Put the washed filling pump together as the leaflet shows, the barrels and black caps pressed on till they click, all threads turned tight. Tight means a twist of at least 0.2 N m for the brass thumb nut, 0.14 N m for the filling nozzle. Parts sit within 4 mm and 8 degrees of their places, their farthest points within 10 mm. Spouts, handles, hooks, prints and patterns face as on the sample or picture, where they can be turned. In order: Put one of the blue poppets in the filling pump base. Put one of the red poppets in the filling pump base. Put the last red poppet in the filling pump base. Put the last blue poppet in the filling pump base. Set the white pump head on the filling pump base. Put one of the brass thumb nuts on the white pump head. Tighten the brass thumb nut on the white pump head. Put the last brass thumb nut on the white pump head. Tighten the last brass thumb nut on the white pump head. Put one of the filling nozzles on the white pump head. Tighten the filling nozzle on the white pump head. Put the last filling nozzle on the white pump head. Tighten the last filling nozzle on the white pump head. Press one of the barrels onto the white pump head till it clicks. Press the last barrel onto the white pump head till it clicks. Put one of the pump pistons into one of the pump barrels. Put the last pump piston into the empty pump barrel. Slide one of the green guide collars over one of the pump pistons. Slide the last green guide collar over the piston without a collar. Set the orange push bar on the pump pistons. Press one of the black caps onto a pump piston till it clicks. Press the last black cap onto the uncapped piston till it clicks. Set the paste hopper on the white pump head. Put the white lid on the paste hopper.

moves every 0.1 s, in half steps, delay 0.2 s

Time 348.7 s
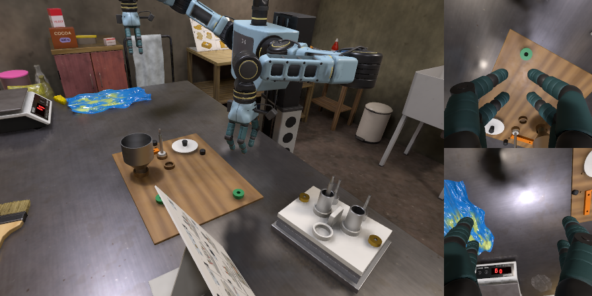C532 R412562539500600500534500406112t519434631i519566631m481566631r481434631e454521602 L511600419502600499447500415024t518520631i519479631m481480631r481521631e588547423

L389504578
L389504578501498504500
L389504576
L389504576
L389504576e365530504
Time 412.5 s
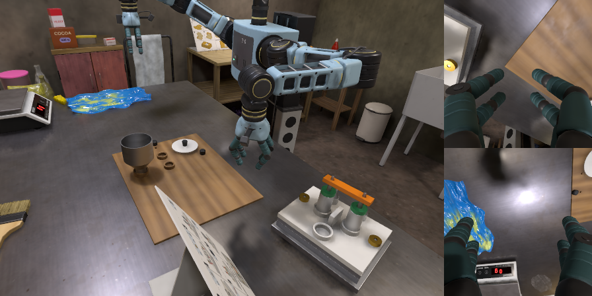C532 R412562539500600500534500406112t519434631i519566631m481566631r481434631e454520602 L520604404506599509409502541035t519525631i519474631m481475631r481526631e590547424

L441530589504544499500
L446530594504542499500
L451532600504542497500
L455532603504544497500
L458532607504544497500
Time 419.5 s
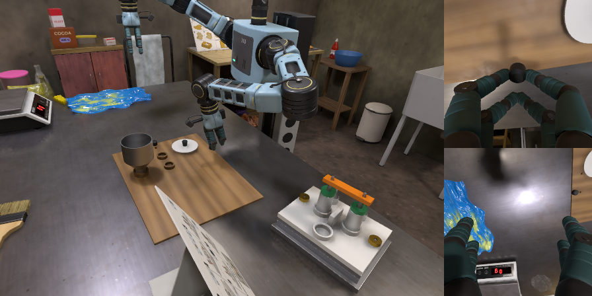C532 R412562539500600500534500406112t519434631i519566631m481566631r481434631e454520602 L503624456519598508460501592015t519515629i519484631m481495630r481504631e559560414

L575460429498456498500t500473485i500544467
L575460429498456498500
L575460429498456498500e602458551
L573460428498454498500
L573460428500456498500
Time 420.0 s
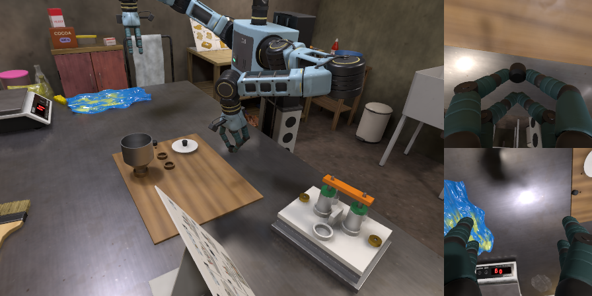C532 R412562539500600500534500406112t519434631i519566631m481566631r481434631e454520602 L520615440515598513431501572015t519515629i519484631m481495630r481504631e586547422

L573460428500456498500
L573460428500456498500
L573458428497456496500e549486550
L573458428497456496500e540492545
L571460428497456496500
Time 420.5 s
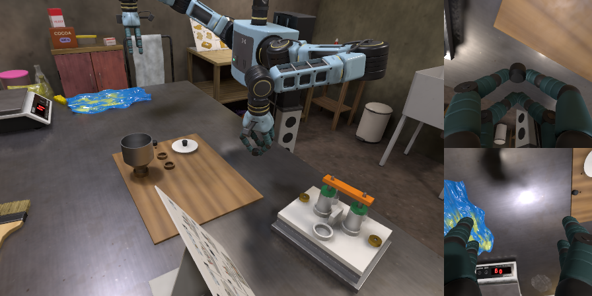C532 R412562539500600500534500406112t519434631i519566631m481566631r481434631e454520602 L535606423511598518410502544015t519515629i519484631m481495630r481504631e602541435

L571460426498456498500
L571460426500456498500
L573460426500456498500
L573460426499456496500e508494511
L571462426497456496500e503498504
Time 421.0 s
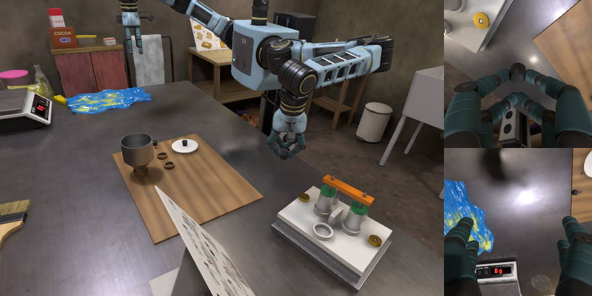C532 R412562539500600500534500406112t519434631i519566631m481566631r481434631e454521602 L551597406505598521401503511015t519515629i519484631m481495630r481504631e608539443

L569464426497456496500
L565472429498456498500
L560480433500456498500
L546496449499462496500
L532508465499470496500
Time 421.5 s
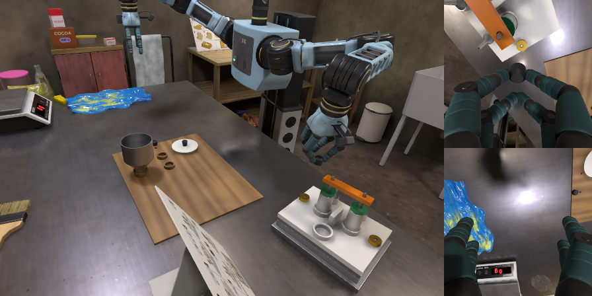C532 R412562539500600500534500406112t519434631i519566631m481566631r481434631e454521602 L566590389498598521403503477015t519515629i519484631m481495630r481504631e608538443

L516510482498482498500
hold
hold
L501500504
Lt500474486i500544466
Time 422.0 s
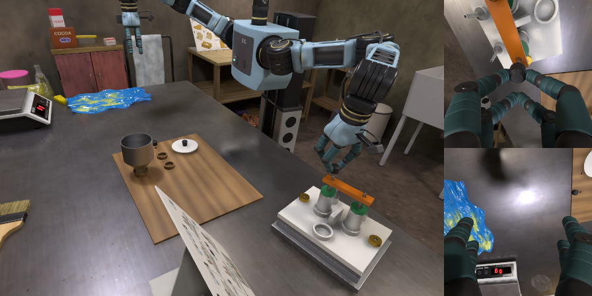C532 R412562539500600500534500406112t519434631i519566631m481566631r481434631e454521602 L570592385496598521407504463015t519515629i519484631m481495630r481504631e607538442

L500500502
L502502500
L502508500
L502510500
L502512500
L502512500
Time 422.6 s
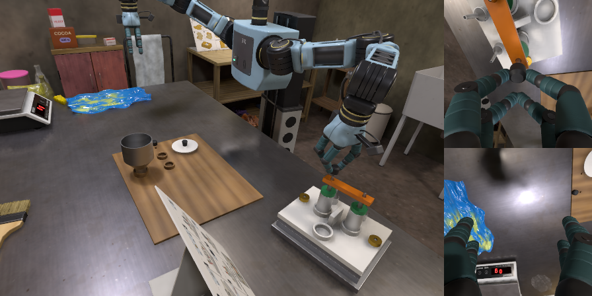C532 R412562539500600500534500406112t519434631i519566631m481566631r481434631e454521602 L570593384497598521407504463015t519515629i519484631m481495630r481504631e607538441

L502512502
L500512502
L500512502
L500512502
L502512502
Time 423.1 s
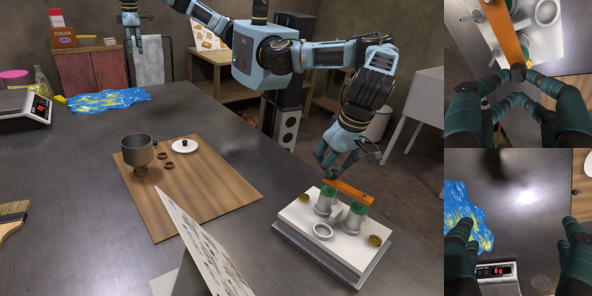C532 R412562539500600500534500406112t519434631i519566631m481566631r481434631e454521602 L570596384497598521407504463015t519515629i519484631m481495630r481504631e607539441

L503508504
hold
L500504502
L500500500
hold
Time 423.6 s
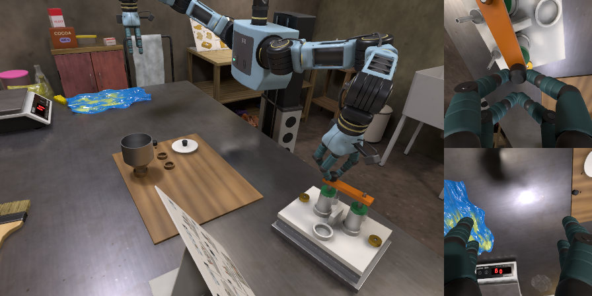C532 R412562539500600500534500406112t519434631i519566631m481566631r481434631e454521602 L570597384497598520407504463014t519515629i519484630m481495630r481504631e607539441

hold
hold
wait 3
L501506504
L501512504
L500516502
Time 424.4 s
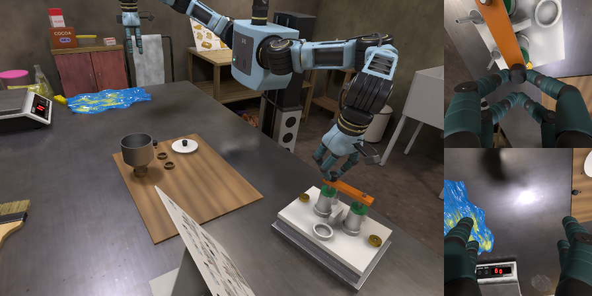C532 R412562539500600500534500406112t519434631i519566631m481566631r481434631e454521602 L570597384497598520407505463014t519515629i519484630m481495630r481504631e606539441

L502518502
L502522500
L502526500502500500500t500472484i500542469
L502530500
L500532500
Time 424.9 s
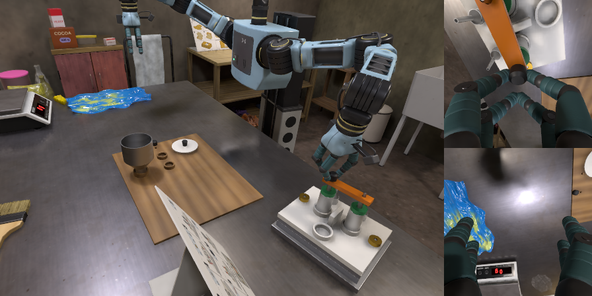C532 R412562540500600500534500406112t519434631i519566631m481566631r481434631e454521602 L570598384497598519407504463013t518514629i519484630m481495630r481504631e607539441

L502536500
L502538500
L504540499t500475487
L503504495504500501500
hold
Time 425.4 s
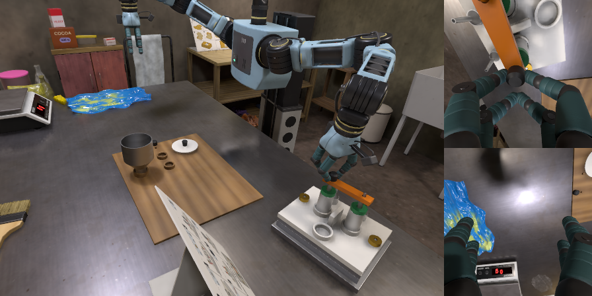C532 R412562541500600500534500406112t519434631i519566631m481566631r481434631e454521602 L570599384498598517407504463013t518512627i519482630m481495630r481504631e606539441

hold
hold
hold
hold
hold
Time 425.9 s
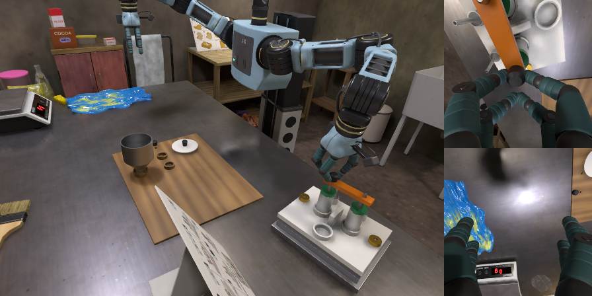C532 R412562540500600500534500406112t519434631i519566631m481566631r481434631e454521602 L570599384497598519407505463014t518513628i519483630m481495630r481504631e606539441

L502500502t500485494i500527487m500526483r500474483
L503496504500500500500t500499499i500503499m500503499r500497499
R502500500 L501496504t500502500i500498500m500498500r500502500
L500496502t500504500i500496500m500496500r500504500
Lt500510501i500491500m500487499r500513499
Lt500515502i500489500m500483500r500518500
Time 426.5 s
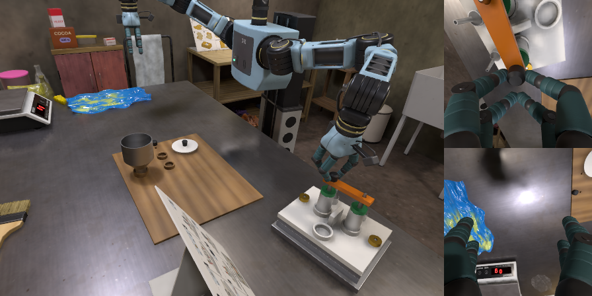C532 R412562539500600500534500406112t519434631i519566631m481566631r481434631e454521602 L570598384497598519407505463020t518515628i519480630m481492631r481507631e607538441

Lt500509502i500494500r500516500
Lt500502502i500501500m500491500
hold
L503500504r500502500
hold
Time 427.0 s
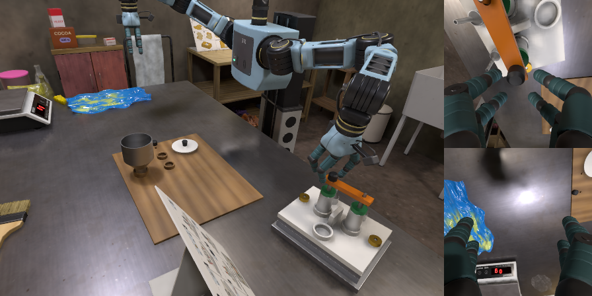C532 R412562539500600500534500406112t519434631i519566631m481566631r481434631e454521602 L570598384497598519407505463037t518526631i519473631m481475631r481525631e607538441

hold
L501498504
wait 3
Le504516499
Le505534495
Le507552495
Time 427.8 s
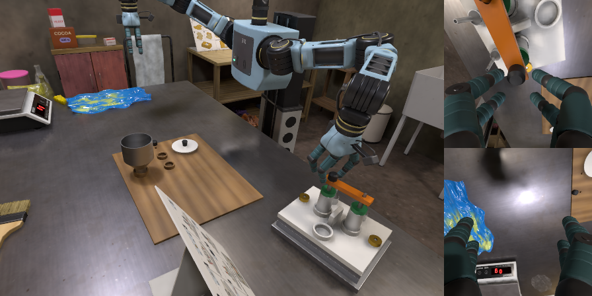C532 R412562539500600500534500406112t519434631i519566631m481566631r481434631e454521602 L570598384497598519407505463035t518525631i519475631m481474631r481525631e607539441

Le505562493
Le503562495
Le501560492
hold
Le495524495
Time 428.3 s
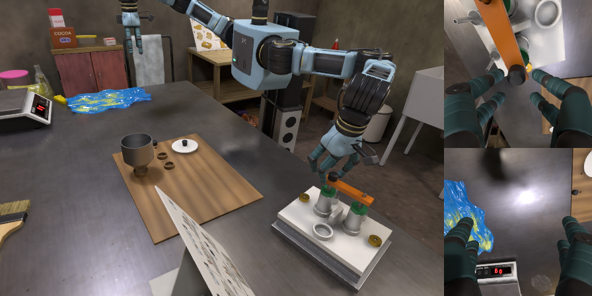C532 R412562539500600500534500406112t519434631i519566631m481566631r481434631e454521602 L570598384497598519407504463035t518525631i519475631m481474631r481525631e608551441

hold
hold
hold
Re500498498 L501476504e500484500
L493454511e500470502
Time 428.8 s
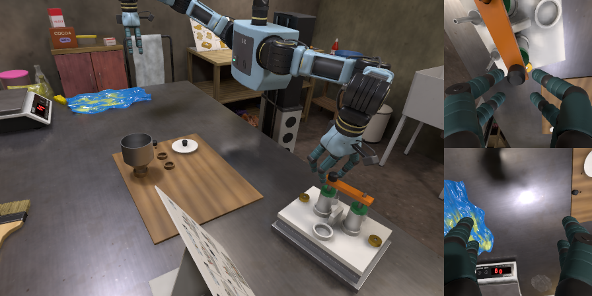C532 R412562539500600500534500406112t519434631i519566631m481566631r481434631e454521602 L570598384497598519407505463035t518525631i519475631m481474631r481525631e608554440

L464448531e503452508
L433462554e501442508
L409484573e499438510
L398504580500500502500e497456505
L396520583e491482493
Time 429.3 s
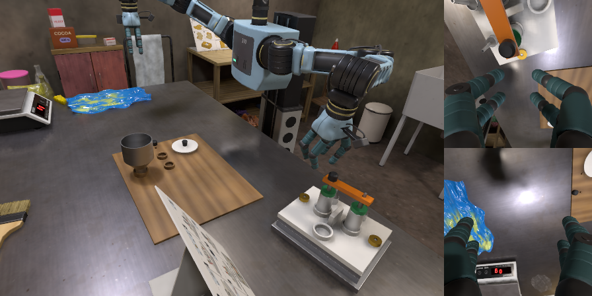C532 R412562539500600500534500406112t519434631i519566631m481566631r481434631e454520602 L558591393498598518407505463035t518525631i519475631m481474631r481525631e608544441

L396528581
L396530581503500504500
L396530581
L394530583
L394530583501500504500
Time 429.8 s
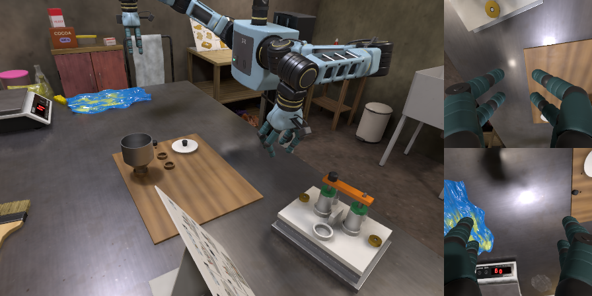C532 R412562539500600500534500406112t519434631i519566631m481566631r481434631e454520602 L535597410498598519407505464035t518525631i519475631m481474631r481525631e604542437

L394530583e448522446
L396530583
L396528581501498504500
L396530583
L396530583501500504500
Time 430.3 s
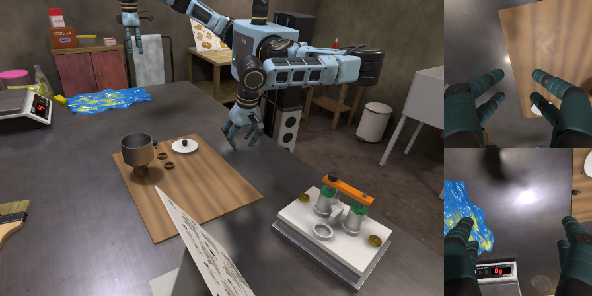C532 R412562539500600500534500406112t519434631i519566631m481566631r481434631e454520602 L514603426497598518407504464035t518525631i519475631m481474631r481525631e592546426

L396530583501500504500
L394528581
L394528581
L394530583501500504500
L396530583
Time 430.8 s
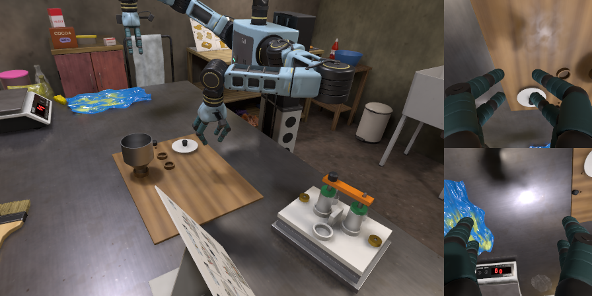C532 R412562539500600500534500406112t519434631i519566631m481566631r481434631e454520602 L488610446496598519407503464035t518525631i519475631m481474631r481525631e567555415

L396530583
L396530583e371538516
L394530583
L394530581499500504500
L396530581
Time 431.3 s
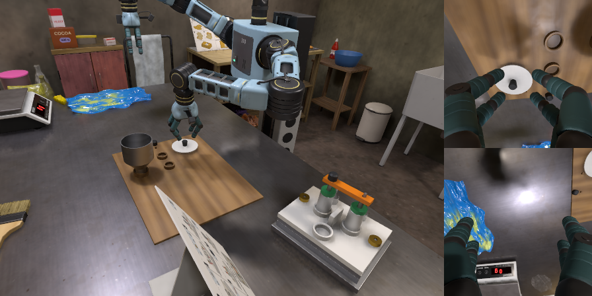C532 R412562539500600500534500406112t519434631i519566631m481566631r481434631e454520602 L467617462495598519407503464035t518525631i519475631m481474631r481525631e538565417

L396530581
L398534580
L402540578
L418546564
L440546547501500506500
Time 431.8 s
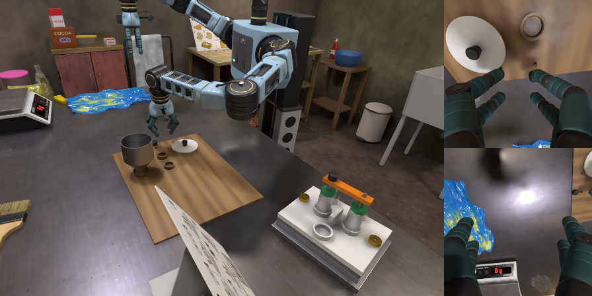C532 R412562539500600500534500406112t519434631i519566631m481566631r481434631e454520602 L442626481495598519407502464035t518525631i519475631m481474631r481525631e513571430

L467532525
L487516510
L498504502498498502500
hold
hold
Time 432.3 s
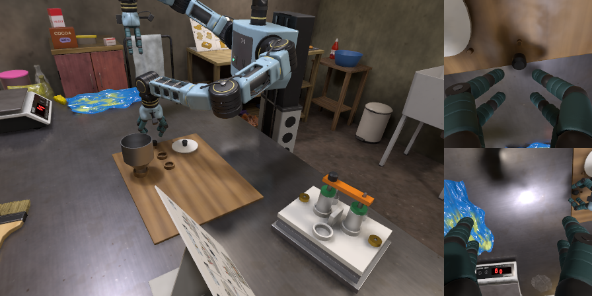C532 R412562539500600500534500406112t519434631i519566631m481566631r481434631e454520602 L436631485493598519407500464035t518525631i519475631m481474631r481525631e507574437

L500512500
L500526498500500502500
L500538498
L500536498
L502524500
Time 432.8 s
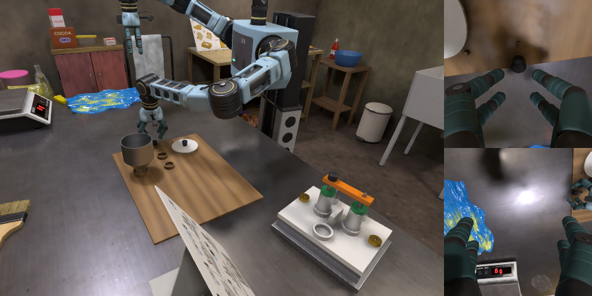C532 R412562539500600500534500406112t519434631i519566631m481566631r481434631e454520602 L436636485492598519407500463035t518525631i519475631m481474631r481525631e507575437

hold
hold
L502500500t500495500i500504500m500505500r500495500
hold
Lt500495500r500495500
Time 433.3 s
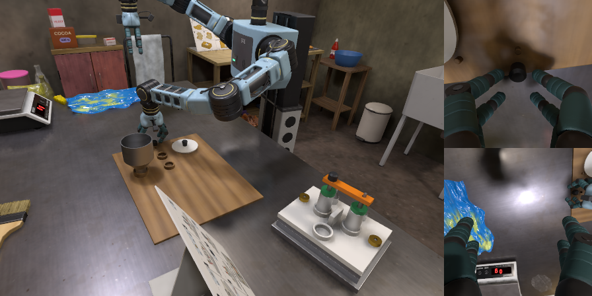C532 R412562539500600500534500406112t519434631i519566631m481566631r481434631e454520602 L436638485492598519407500463033t518524631i519475631m481475631r481525631e507576438

Lt500495500i500504501m500505500r500495500
Lt500495500m500505500r500495500
Lt500495500i500504500r500495500
Lt501495500i500505500m500505500r500495500
Lt501500500i500501500m500504500r500495500
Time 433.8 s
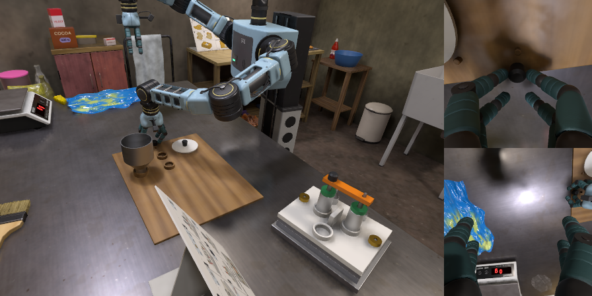C532 R412562539500600500534500406112t519434631i519566631m481566631r481434631e454520602 L436638485492598519407500463020t518516631i519480631m481483631r481516631e507576438

Lm500504500r500495500
Lm500504500r500495500
Lm500504500r500495500
Lm500504500r500495500
Lm500505500r500495500
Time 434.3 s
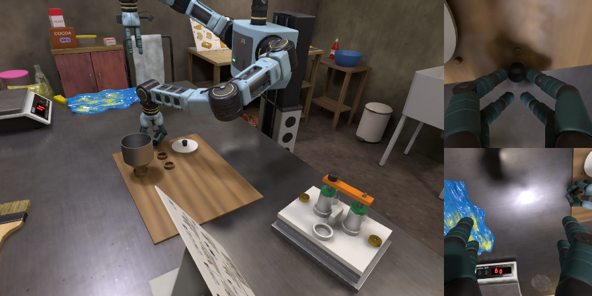C532 R412562539500600500534500406112t519434631i519566631m481566631r481434631e454520602 L436638485492598519407500463021t519517631i519480632m481489631r481509631e507576438

Lr500496500
Lm500505500
Lt500494498i500510497m500508497r500492496
Lt500481492i500529487m500525485r500475484
Lt500472484i500542473m500537470r500462468
L502498502t499470481i500544467m500540464r500460463
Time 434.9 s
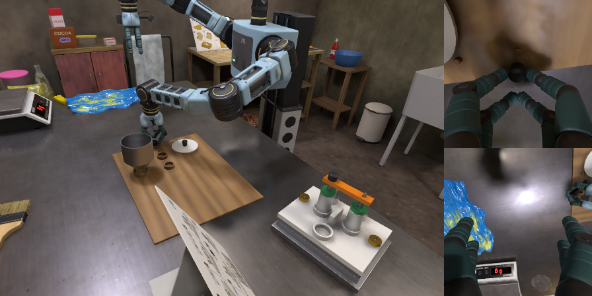C532 R412562539500600500534500406112t519434631i519566631m481566631r481434631e454520602 L436638485492598519407500463017t519515631i519482631m481494631r481505631e507576438

L502492502i500545467r500460464
L502486502t500472483m500539465
L502478500t500473484
L502476500
L502482500
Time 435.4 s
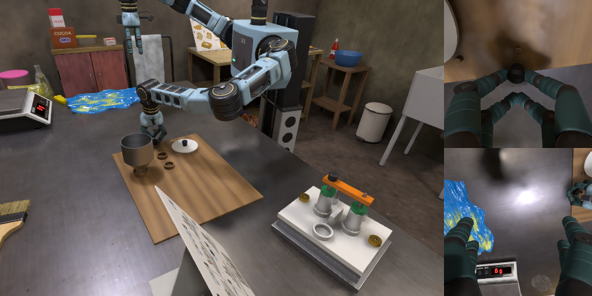C532 R412562539500600500534500406112t519434631i519566631m481566631r481434631e454520602 L436636485492598519407500463014t519513629i519482631m481495630r481504630e507576437

hold
hold
hold
L516482488500498500500
L535466473500494500500
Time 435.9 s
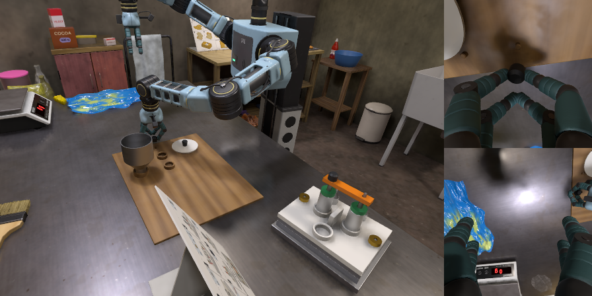C532 R412562539500600500534500406112t519434631i519566631m481566631r481434631e454520602 L436634485492598519407500463014t518513629i519482631m481495630r481504630e507575437

L560456451500490498500
L580456437502488498500
L593460427501488496500
L598462422501488496500t501473485i499545466
L600466422501488496500
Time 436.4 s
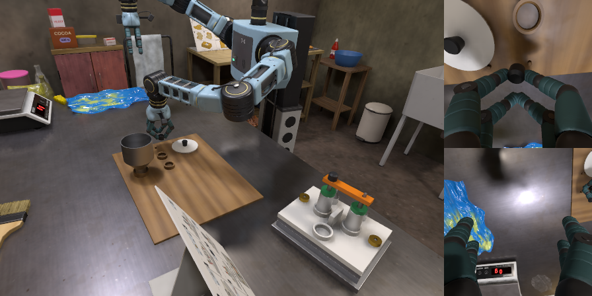C532 R412562539500600500534500406112t519434631i519566631m481566631r481434631e454520602 L448626475491598519410500457014t518513629i519482631m481495630r481504630e520571426

L600466422501488496500
L600466422501488496500
L600466420501488496500
L600466422501488496500
L600466422501488496500
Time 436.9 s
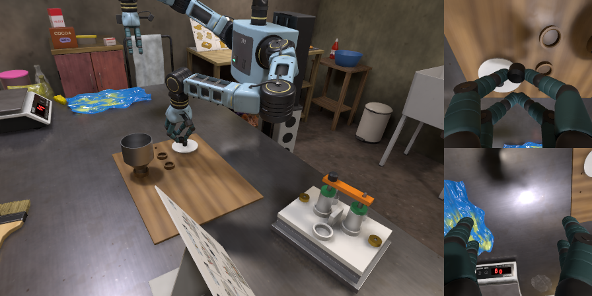C532 R412562539500600500534500406112t519434631i519566631m481566631r481434631e454520602 L472618455491598519415502448015t519513629i519482631m481495630r481504630e545564415

L598466422501490496500
L598466422501490496500
L598466422501488496500
L600466422501488496500
L600466422501488496500e602462541
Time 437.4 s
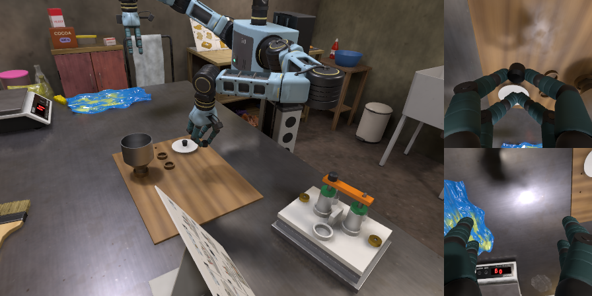C532 R412562539500600500534500406112t519434631i519566631m481566631r481434631e454520602 L491611439491598519419504441015t519513629i519482631m481495630r481504630e572553416

L600466422501488496500i499545465e591468546
L598466422501488496500
L598466422501488496500
L598466422502488498500
L598464422502488498500
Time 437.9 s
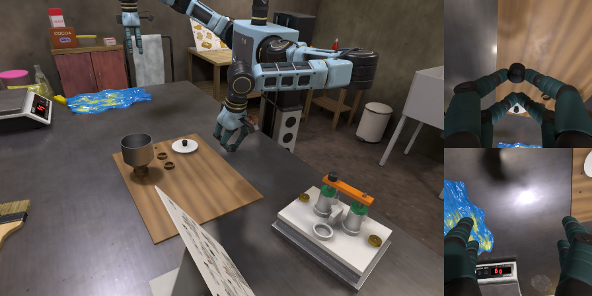C532 R412562539500600500534500406112t519434631i519566631m481566631r481434631e454520602 L513604422491598520425507434015t519513629i519482631m481495630r481504630e593545427

L601464424502488498500e544486542
L601466424501488496500e535492536
L601466424501488496500e528498528
L598466422499488496500
L598466422500488498500t499474486i500545464
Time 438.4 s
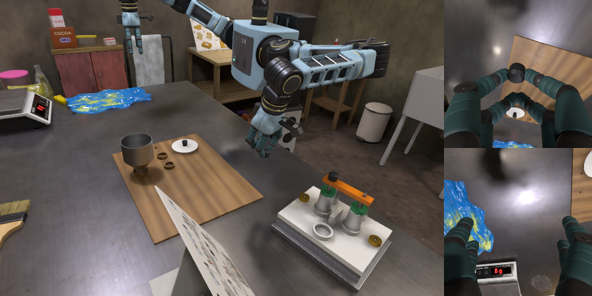C532 R412562539500600500534500406112t519434631i519566631m481566631r481434631e454520602 L537595402490597521433509427015t519513629i519482631m481495630r481504630e603542436

L600466422500488498500
L600466422502488498500
L600466422501488496500
L598468422501488496500e486500486
L598474422502486498500e477492477
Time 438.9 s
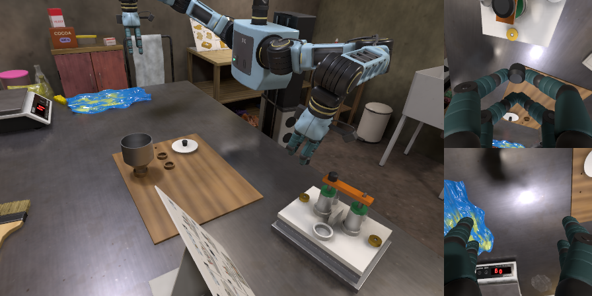C532 R412562539500600500534500406112t519434631i519566631m481566631r481434631e454520602 L558588384489597521440511421015t518513629i519483631m481495630r481504630e605540438

L600486422502486498500e470488476
L597502424499484496500
L577524441499486496500
L551540461499488496500
L528536482
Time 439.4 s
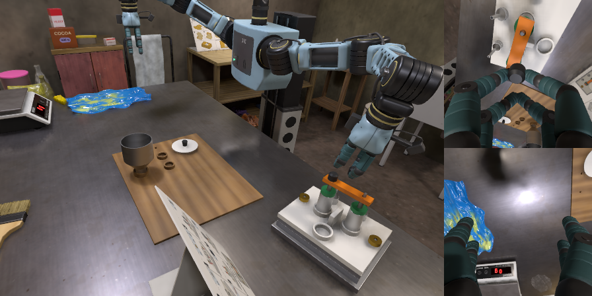C532 R412562539500600500534500406112t519434631i519566631m481566631r481434631e454520602 L577587369488597522448513415015t518513629i519483631m481495630r481504630e598539432

hold
hold
hold
hold
Li499545464
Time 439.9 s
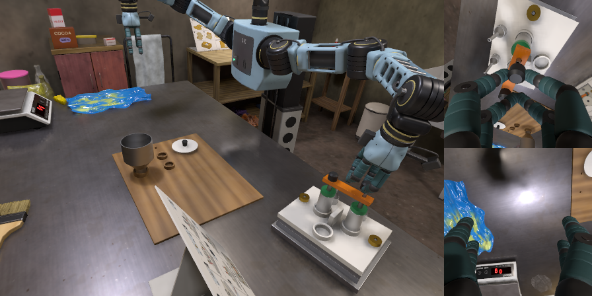C532 R412562539500600500534500406112t519434631i519566631m481566631r481434631e454520602 L580592367489597522451513414015t518513629i519483631m481495630r481504630e597540431

L504502501
L506506501498500502500
L508510501496500503500
L506510501i499545463
L504512501
L502512502
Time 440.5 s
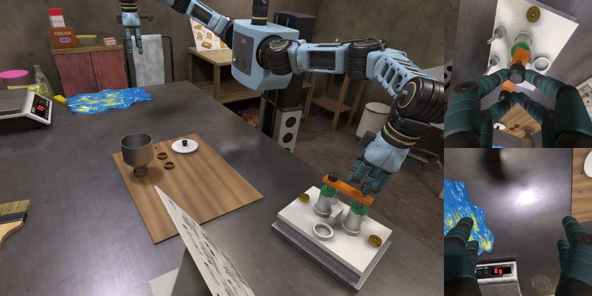C532 R412562539500600500534500406112t519434631i519566631m481566631r481434631e454520602 L581594366488597520451512414015t518514629i519483631m481495630r481504630e598541431

L500512502i499545464
L500512502
L503512504498500500500i499545464
L503512504i499545463
Li499545463
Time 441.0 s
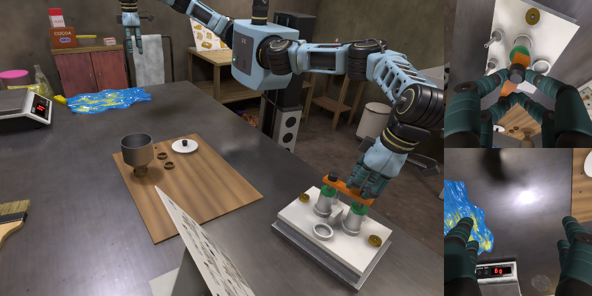C532 R412562539500600500534500406112t519434631i519566631m481566631r481434631e454520602 L581597366488597520451512414015t518514629i519483631m481495630r481504630e598541431

L502498502i499545464
Li499545464
Li499545464
L500500502i498545464
Lt501474486i498545463
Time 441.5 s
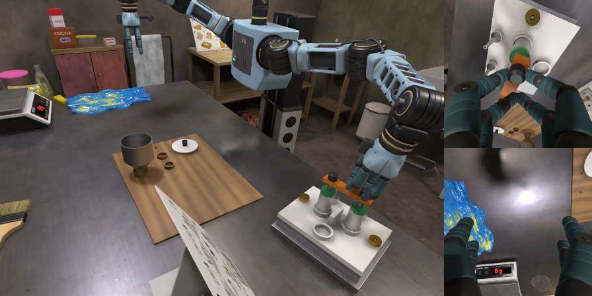C532 R412562539500600500534500406112t519434631i519566631m481566631r481434631e454520602 L581597366488597519451511414014t518514629i519483631m481495630r481504630e598541432

Li498545463
Li498545463
L500502502i498545463
L502506502i498545463
L502512502i498545463
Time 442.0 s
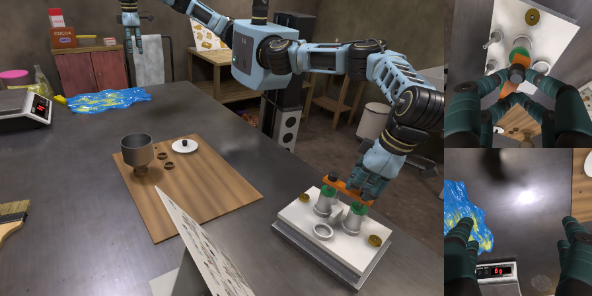C532 R412562539500600500534500406112t519434631i519566631m481566631r481434631e454520602 L581597366488597519451511414014t519514629i519483631m481495630r481504630e598541432

L502516502i498545463
L500520502i498545463
L500524500i498545464
L502526498t499471483i500543468
L502530498
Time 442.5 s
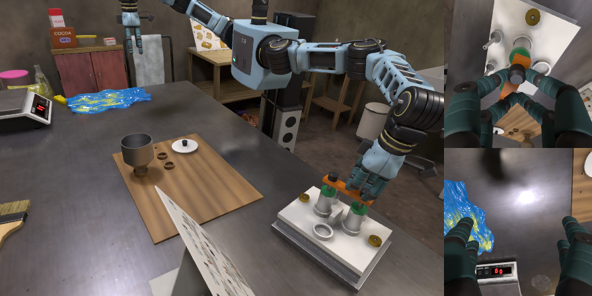C532 R412562540500600500534500406112t519434631i519566631m481566631r481434631e454520602 L581598367488598519451511413014t519514629i519484630m481495630r481504630e598541432

L504534497
L504536497
L504538497t500475486
R505498493 L503506494500500500500
L503504495502500502500
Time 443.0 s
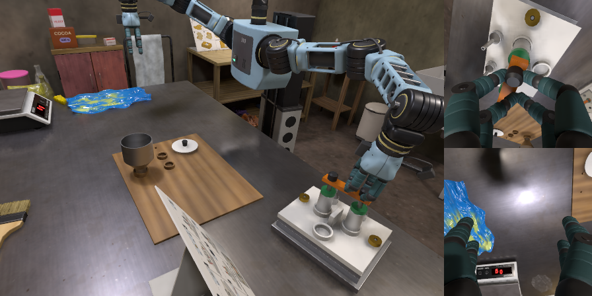C532 R412562540500600500534500406112t519434631i519566631m481566631r481434631e454520602 L581599367489598518451510413013t518510626i519481631m481495630r481504630e598542431

hold
hold
hold
hold
hold
